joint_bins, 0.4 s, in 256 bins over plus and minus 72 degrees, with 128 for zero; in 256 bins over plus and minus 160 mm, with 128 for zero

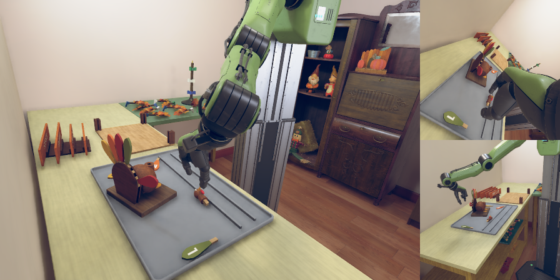R joints 42 33 31 -114 128, 403 -509 219, -11 15 -98, -95 -30 7, 26, tips 15 19 124, 15 75 126, 6 44 74, -10 40 66. Torso joints 914. Base. Camera 849 -650 495, -87 33 -37, 33 94 6

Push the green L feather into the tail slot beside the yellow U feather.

128 128 126 130 128 67 128 128 128 128 128 128 128 128 128 128 128 128 97 128 128 128
